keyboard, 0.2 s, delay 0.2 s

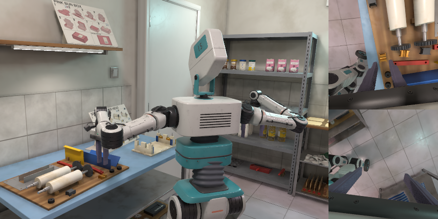R 579 463 1638, 0 100 0, 95 0 32, 128. L -305 531 1294, 0 100 0, -84 0 55, 34. Base. Camera 635, 1 19 98, 100 -3 0

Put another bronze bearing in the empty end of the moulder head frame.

L> f27 s2
